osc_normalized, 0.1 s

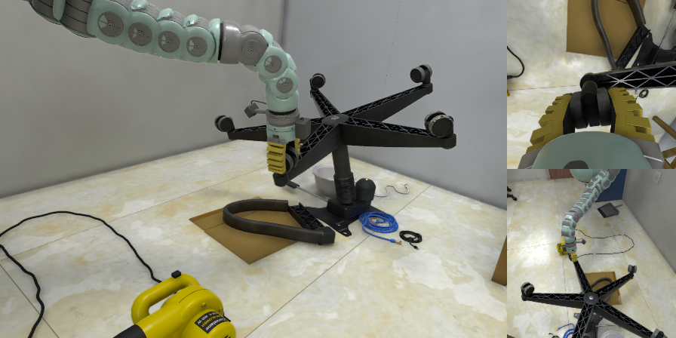R 477 -435 281, 23 -6 -97, 96 -15 24, 42. Camera -281 -641 552, 88 32 -35, 36 -93 6

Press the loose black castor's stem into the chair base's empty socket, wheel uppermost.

[-0.004, 0.002, 0.002, 0.036, -0.034, -0.114, 0.26]
